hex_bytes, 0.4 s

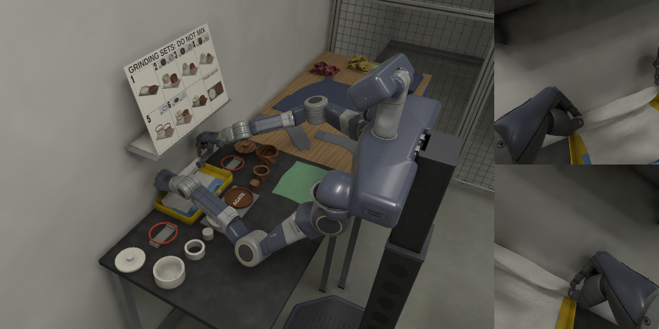R -192 1048 1370, -38 92 2, -81 -35 47, 0, tips 15 31 124, 18 46 124, 7 44 67, -10 42 60, -21 41 54. L -290 1050 1179, -9 87 48, 82 34 -46, 0, tips 15 -41 125, 16 -53 126, 6 -45 63, -10 -43 56, -22 -42 51. Base. Camera 1170, 0 63 78, 100 -1 0

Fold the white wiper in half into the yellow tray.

7F270184C918808839FFD8008008008008008008008008008008008008008008007ED8FF83D6F97DE79AFFF800800800800800800800800800800800800800800800800800800
